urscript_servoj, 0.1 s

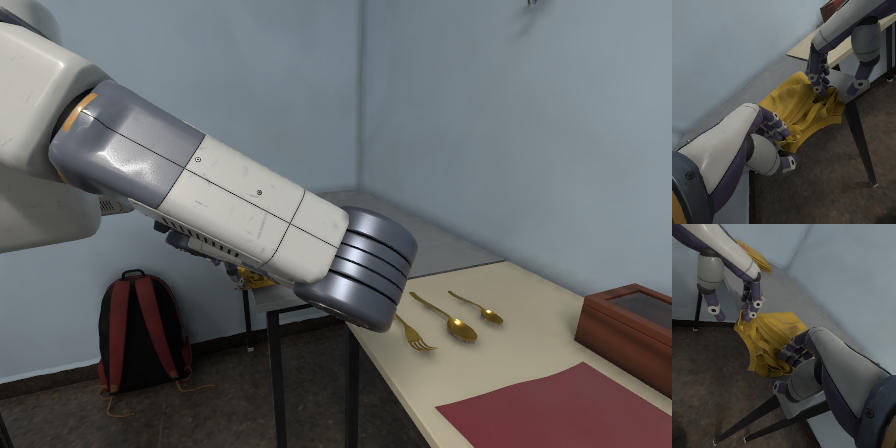R joints 56 33 -104 132 -5 -72 88, 368 22 813, 19 22 -96, 85 45 27, 32, tips 15 23 124, 21 70 125, 4 70 125, -12 70 122, -28 72 109. L joints -20 45 -18 139 18 -48 25, 368 158 812, 20 -20 -96, -88 39 -26, 31, tips 15 -23 125, 21 -70 126, 4 -70 126, -13 -70 122, -28 -72 110. Torso joints 672. Camera 119 -618 1142, 57 76 -31, 80 -60 0
servoj([0.9762, 0.5775, -1.8201, 2.3022, -0.0958, -1.2549, 1.5371]) # right
rq_move(170) # right
set_thumb([0.015, 0.023, 0.124]) # right
set_index([0.021, 0.070, 0.125]) # right
set_middle([0.004, 0.070, 0.125]) # right
set_ring([-0.012, 0.070, 0.122]) # right
set_little([-0.028, 0.072, 0.109]) # right
servoj([-0.3477, 0.7924, -0.3108, 2.4299, 0.3177, -0.8382, 0.4410]) # left
rq_move(171) # left
set_thumb([0.015, -0.023, 0.125]) # left
set_index([0.021, -0.070, 0.126]) # left
set_middle([0.004, -0.070, 0.126]) # left
set_ring([-0.013, -0.070, 0.122]) # left
set_little([-0.028, -0.072, 0.110]) # left
set_torso([0.672])

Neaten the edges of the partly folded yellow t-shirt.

servoj([0.9646, 0.5592, -1.8090, 2.3232, -0.0654, -1.3287, 1.5391]) # right
set_thumb([0.015, 0.024, 0.124]) # right
set_index([0.021, 0.071, 0.125]) # right
set_ring([-0.012, 0.071, 0.122]) # right
set_little([-0.028, 0.072, 0.110]) # right
servoj([-0.3509, 0.8239, -0.3062, 2.4482, 0.3526, -0.8569, 0.4430]) # left
set_thumb([0.015, -0.023, 0.124]) # left
set_index([0.021, -0.070, 0.125]) # left
set_middle([0.004, -0.070, 0.125]) # left
set_ring([-0.012, -0.071, 0.121]) # left
set_little([-0.028, -0.073, 0.109]) # left
